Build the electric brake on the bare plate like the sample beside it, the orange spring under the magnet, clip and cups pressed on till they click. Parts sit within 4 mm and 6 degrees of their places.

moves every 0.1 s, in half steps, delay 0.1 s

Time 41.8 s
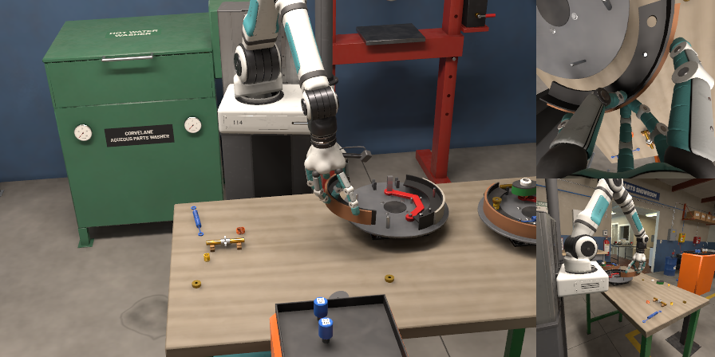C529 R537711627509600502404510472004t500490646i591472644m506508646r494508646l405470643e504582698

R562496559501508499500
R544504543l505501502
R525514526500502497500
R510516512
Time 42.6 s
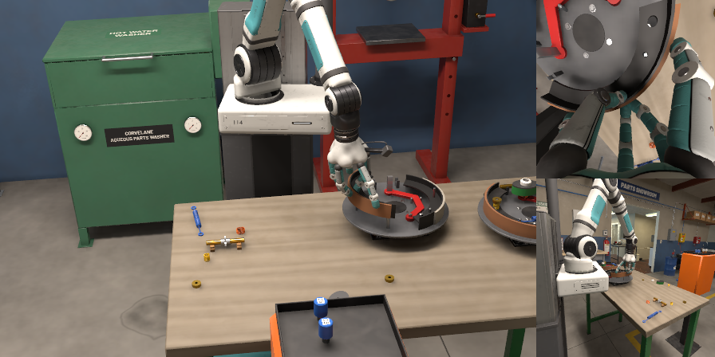C529 R548714636510599502403510476004t500490646i591472644m506508646r494508646l408471644e508581700

hold
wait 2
R497498503504502496500
R497500503510502492500
R497500500508502494500
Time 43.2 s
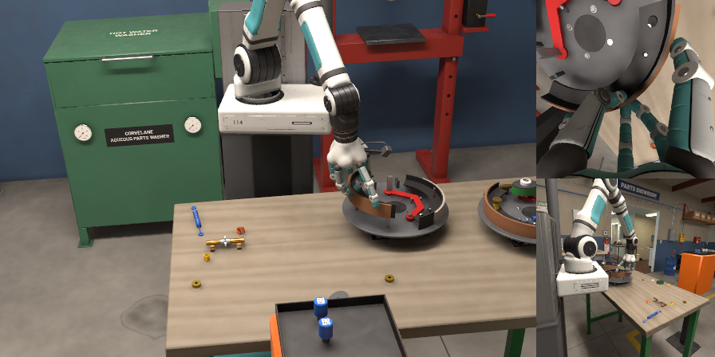C529 R548715637512599505404513477004t500490646i591472644m506508646r494508646l408471644e508582699

R497500500504500496500
R499502504503500497500
R499504504
R499504501
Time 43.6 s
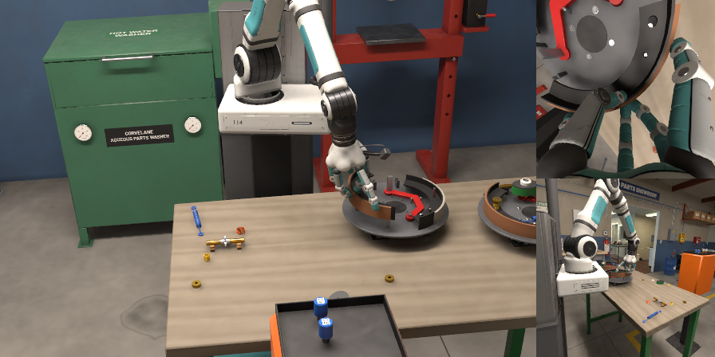C529 R548716637514599508404515478004t500490646i591472644m506508646r494508646l408471644e508583697

R499502501
R497500503
R497502503
R499510501
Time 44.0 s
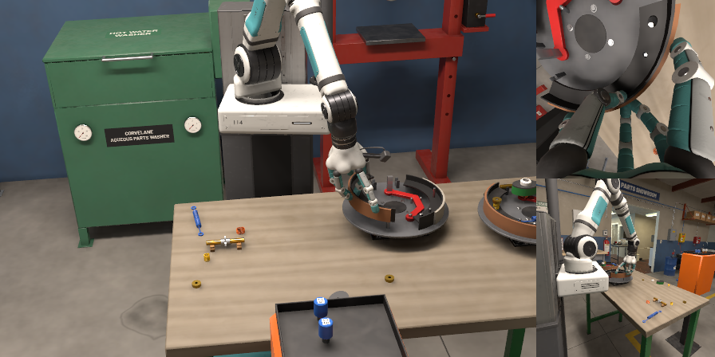C529 R548718637514599508404516478004t500490646i591472644m506508646r494508646l408471644e509583697

R499518501
R499520501
R497518503
R497514503
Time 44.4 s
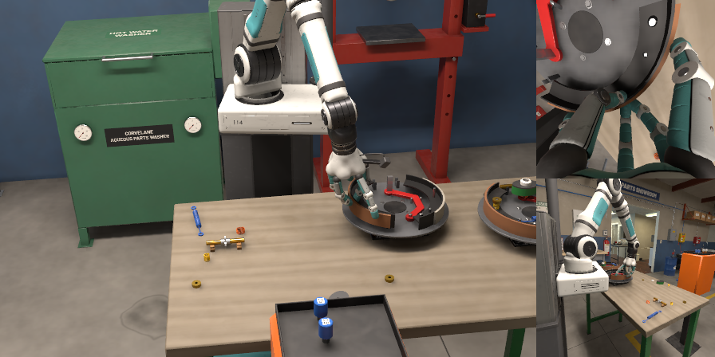C529 R548723637514599508404516478004t500490646i591472644m506508646r494508646l408471644e510585694

R497512503
R499506501
R499502501
hold
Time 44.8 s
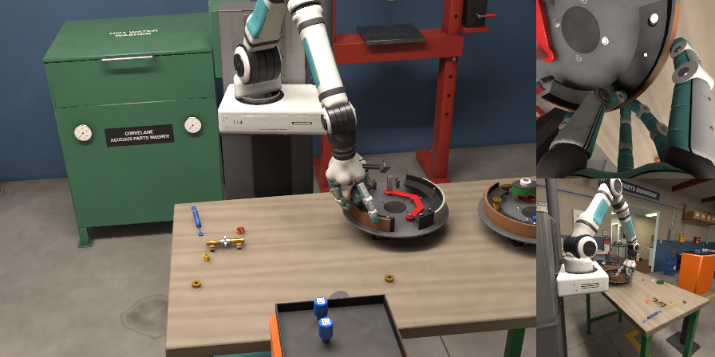C529 R548725637514599507404516478004t500490646i591472644m506508646r494508646l408471644e511586692

hold
Rt500516490i499500500m492488491r508488491l501500501
Rt500501500i501500500m499500500r500499500l499500500
Rt500499500i500499500m500501500r500501500l501500500
Ri499500500m500501500r500501500l501500500
Rt500500499i499500500m500500499r500500499
Rt500500499m500501499r500500499
Rt500496499i501499500m502503499r497503499l499499499
Rt500491499i510496495m505506500r495506500l492496495
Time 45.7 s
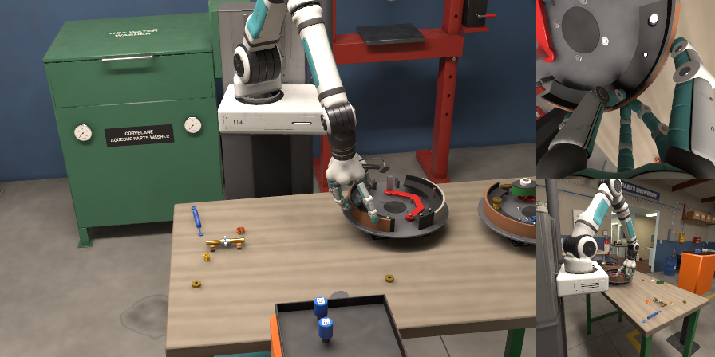C529 R548725637514599508404516478009t500487647i591472644m507510646r493510646l408471644e511586692

Rt500491500i512495493m505507501r495507501l482493488
R499494501t500495501i513495491r496505501
R499484501i511496491r498503500l491497493
R496474502500498500500i510496492l494498495
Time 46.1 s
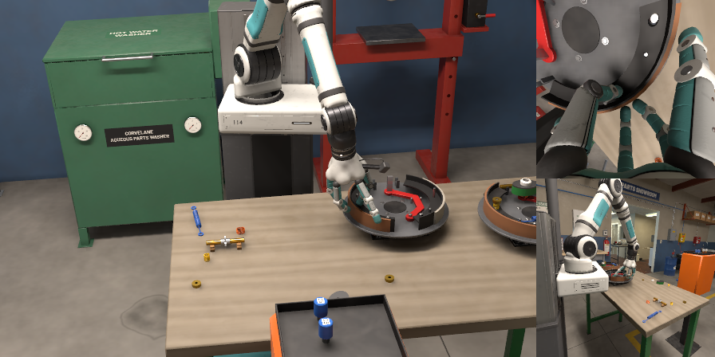C529 R548724637514599508404516478026t500478647i604467637m512517647r488516647l392465633e510585693

R480466498499490501500
R458466489499478501500
R431476481499460501500i501500499
R411490476497446503500
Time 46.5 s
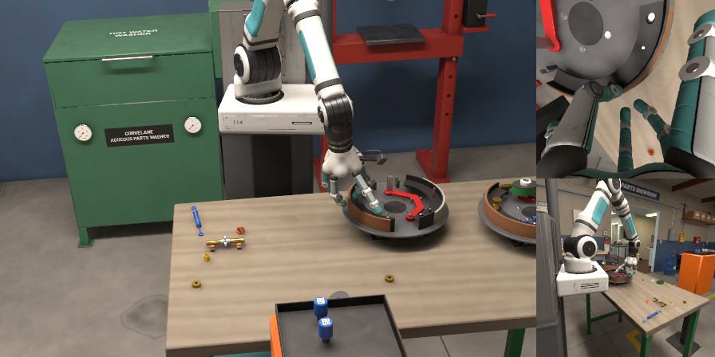C529 R543718635513599509407515466027t500479647i612463630m513517647r487517646l388464630e506583695

R405498473496440504500
R405500473496436504500i502499498
R408498473496434504500
R408498476494434503500
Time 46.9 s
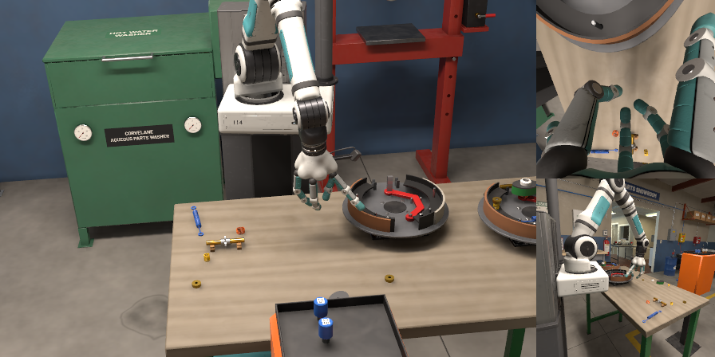C529 R522718629506599510431512428027t500479647i611464631m513517647r487517646l388464629e500584692

R410498477496434502500i501500499
R411498476496434502500
R412498474493432502500
R413498477493432502500
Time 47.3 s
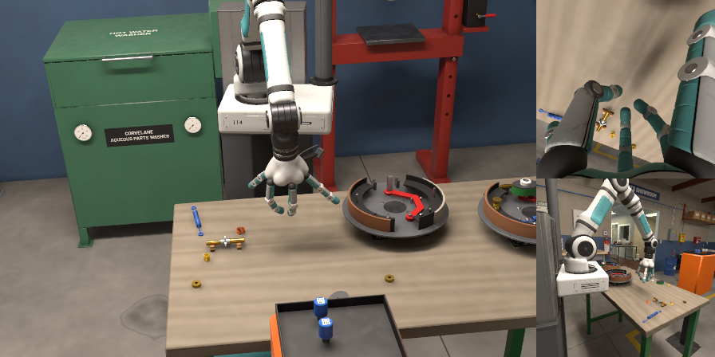C529 R503718623501600509474509404027t500479647i612464630m513517647r487517646l388464629e494584690

R411500479494432500500i502499498
R411500476496432499500
R410504474496434499500
R410506474496434499500i501500499
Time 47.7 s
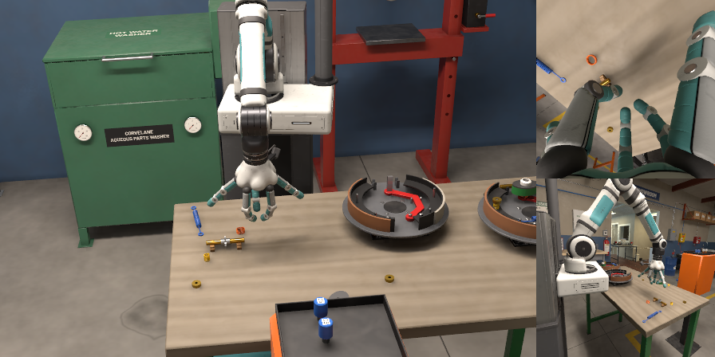C529 R484718617498600504524505403027t500479647i613463629m513517647r487517646l388464629e487586688

R408510476496436499500
R408516476496438499500
R416526480497444497500
R428536481497452497500
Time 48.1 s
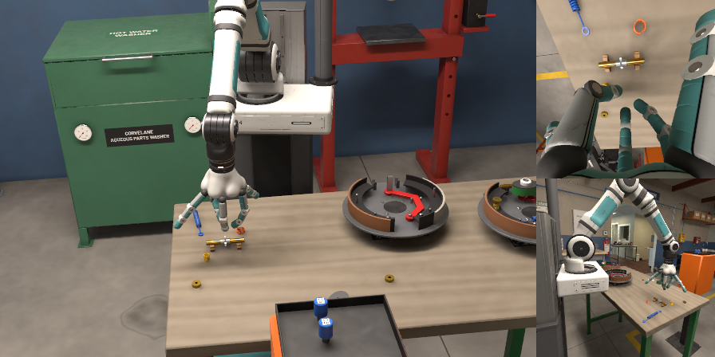C529 R464721612499600501565501424027t500479647i613464629m513517647r487517646l388464629e479590683

R453540487497468500500
R476538494497482500500
R492528500
R497516503500498500500
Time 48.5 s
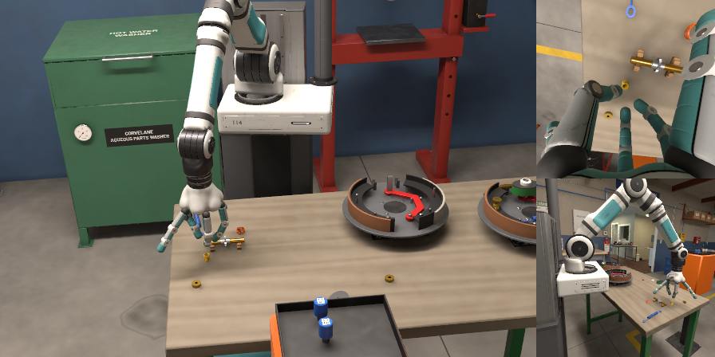C529 R455730609500600500580500440027t500479647i613463629m513517647r487517646l388464629e475595678

R500506503
hold
hold
hold
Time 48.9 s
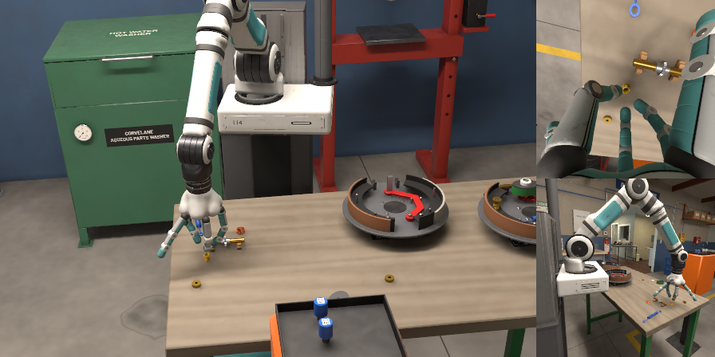C529 R455731609500600500580500440027t500479647i613463629m513517647r487517646l388464629e474595677

R500506503
R500516503
R500524503
R500528503
R499528504
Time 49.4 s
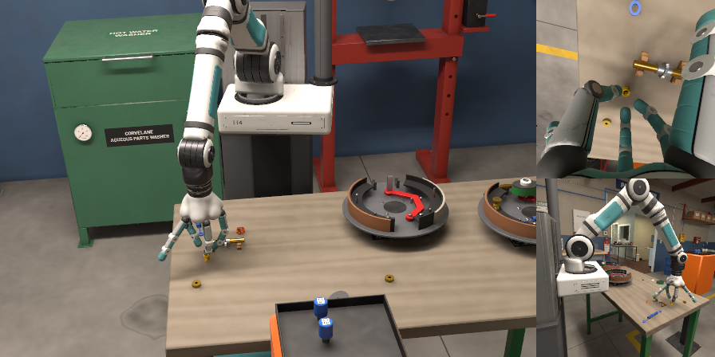C529 R456735609500600500580500440027t500479647i613463629m513517647r487517646l388464629e474598675

R499524501
R499516501
R500510503
R500504503
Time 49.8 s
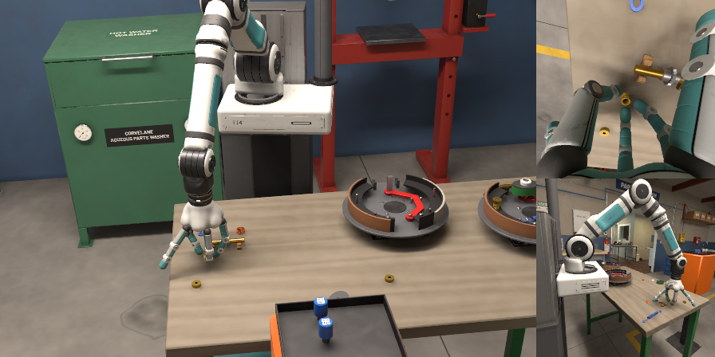C529 R456740609500600500580500440027t500479647i613463629m513517647r487517646l388464629e473600673

R500502503
R499500501
hold
hold
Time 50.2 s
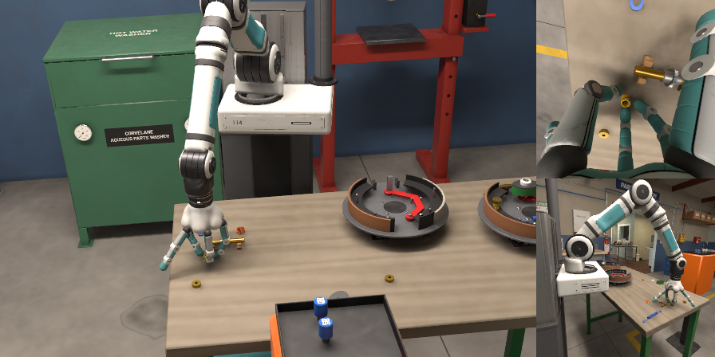C529 R456741609500600500580500440027t500479647i613463629m513517647r487517646l388464629e473600673

hold
Rt500504500m497497500r502498501
Rt500506500m497495500r503497501
Rt500506500m497495500r503496500
Rt500506499m496495499r504495499
Rt500506499m496495499r504495499
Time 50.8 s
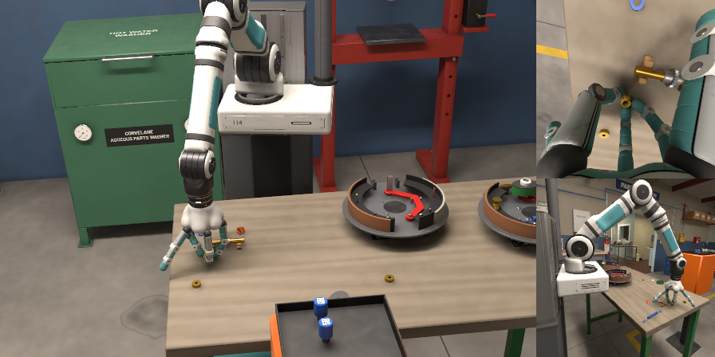C529 R456741609500600500580500440017t500484647i613463629m510513647r490514647l388464629e473600673

Rt500506500m496495500r503495500
Rt500502499i499500500m499499499r501498499
Rt500505497i497501503m497496497r503496497l502500502
Rt500508494i494502505m496494495r505494495l506502505
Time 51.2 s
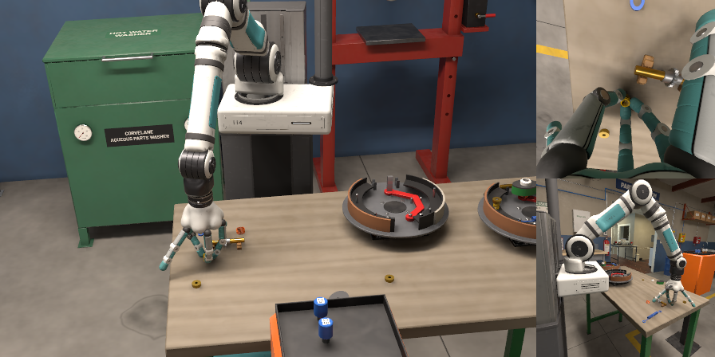C529 R456741609500600500580500440012t500487648i612464629m508511648r491512648l388464630e473600673

Rt500509494i494502505m495493495r505494495
R499492501i494502505l506502505
R500484503i494502505m496494496l506502505
R504468504499496501500i494502505l506502505
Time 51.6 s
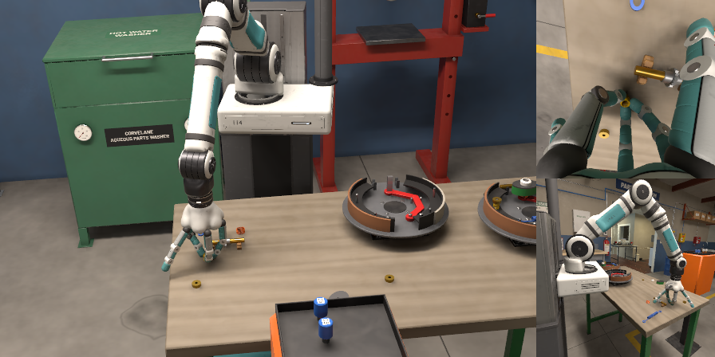C529 R456740609500600500580500440010t500487646i606466635m507511646r492512646l394466635e473599673

R512448505499490501500i494502504l506502504
R527432511500478500500t500508496i494502504l506502504
R552424520501466499500i494502504l506502504
R575428528500456500500i493502504l506502504
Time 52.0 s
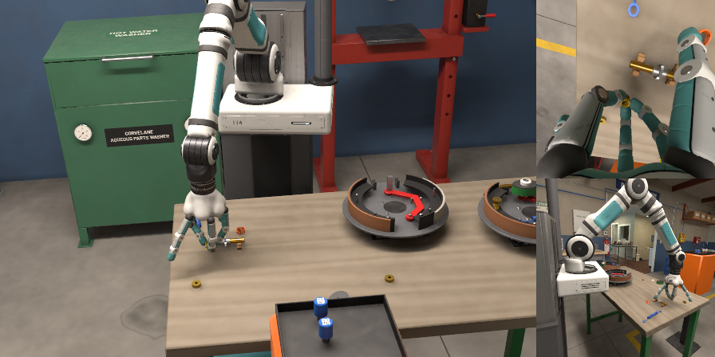C529 R460729611500600499586500450010t500487646i599468640m508511646r492512646l401468640e478591682

R588442531500450500500
R592456533501446499500
R594466534501444499500i497501501r504495497l501500500
R594472534500442500500
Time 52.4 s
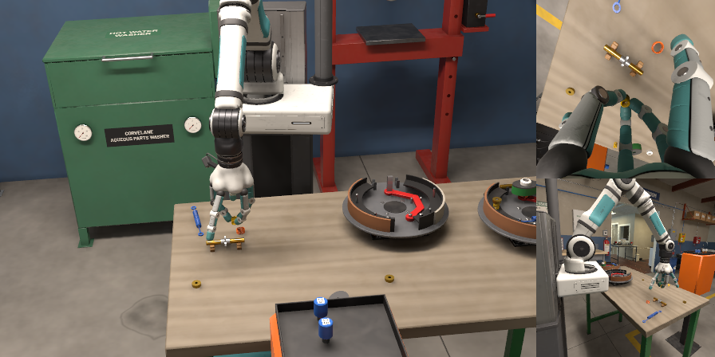C529 R479717617500600499599500486010t500487646i593470644m508511646r492512646l406470644e487583692

R595476535500442500500i497501501
R595480535501442499500l502501501
R595484535501440499500
R596488534501440499500
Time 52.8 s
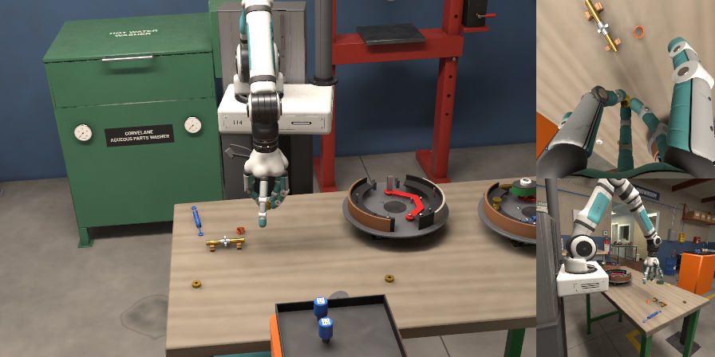C529 R500713624499600500596501529011t500487646i590471645m508511646r492512646l407470644e495580699

R598490535501442499500l502501501
R597490537501442499500
R597492537500442497500
R598494535500444497500
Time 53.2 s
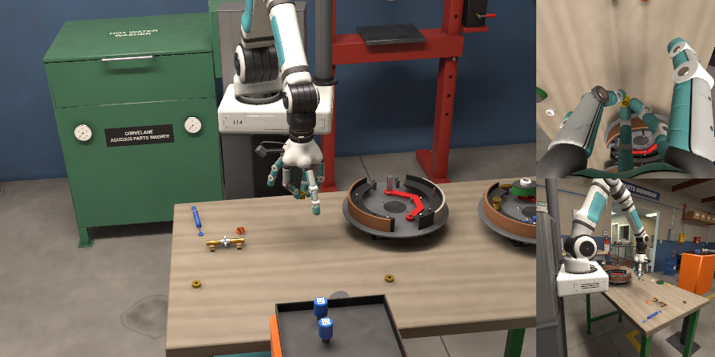C529 R522711632499600500574501568011t500487646i590471645m508511646r492512646l409471645e501579704

R599496536500446500500
R595496535500450500500
R589498533501456499500
R571504526501466499500
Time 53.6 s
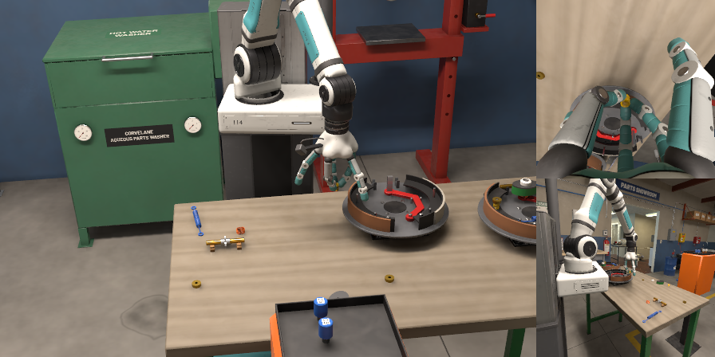C529 R543710639499600500542501591011t500487646i590471645m508511646r492512646l409471645e508579705

R548514519500476497500
R526518510500486497500
R509514505
R500508503
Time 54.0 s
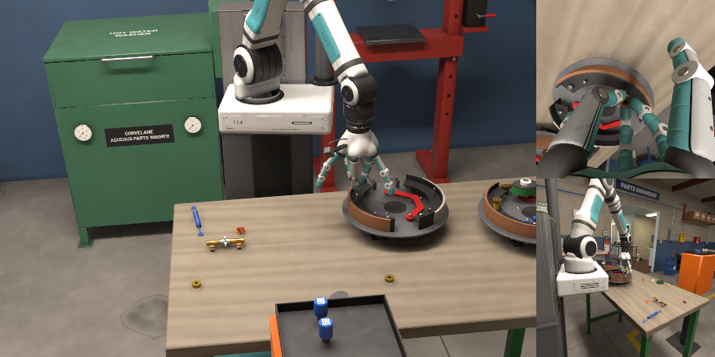C529 R553713642499600500527500596011t500487646i590471645m508511646r492512646l409471645e511581704

hold
Rm497493496r503494497l502500500
hold
hold
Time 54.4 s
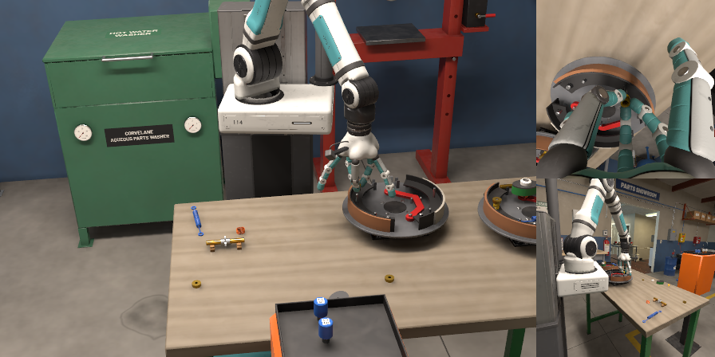C529 R553714642500600500527500596011t500487646i590471645m508510646r491512646l411471645e512581703

hold
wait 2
R497502500499500501500
R497506500496500502500
R499508501
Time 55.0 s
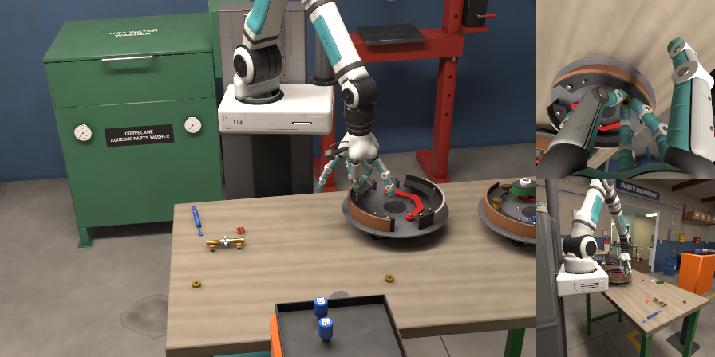C529 R553715642499600499527501596011t500487646i590471645m508510646r491511646l412471645e512581703

R497506503499500501500
R497504503
R499504501
R499504501t500508495r504495497
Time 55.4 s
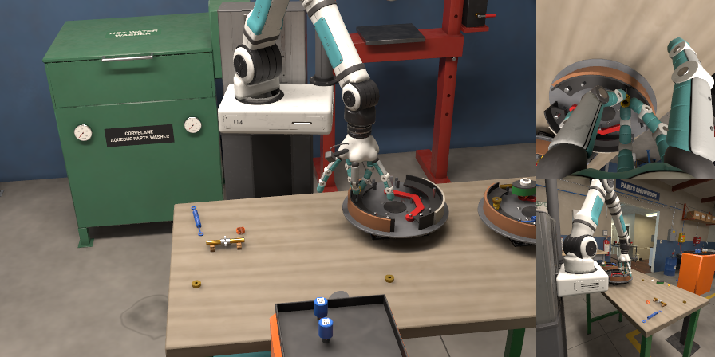C529 R553716642498600498527502596011t500487646i590471645m508510646r491511646l411471645e513581702

R499506501
R497512503
R497520503
R499520501
